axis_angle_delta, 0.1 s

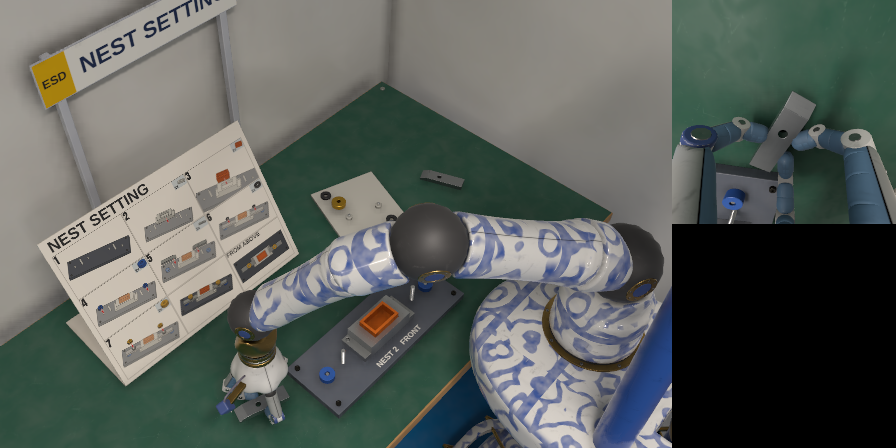R 423 396 16, 0 1 -100, 95 -31 0, 25, tips 0 -27 133, 12 11 131, -15 11 131. Base. Camera -119 784 1214, 46 -48 -75, -73 -68 0

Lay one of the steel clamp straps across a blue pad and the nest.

position: 0.0 0.0 0.6; rotation: 0.00 0.00 1.00 5.7; gripper: 1.0; thumb: 0.0 0.9 -0.4; index: -0.1 -1.0 -0.4; middle: 0.1 -0.6 -0.2
base: 0.0 0.0 0.0
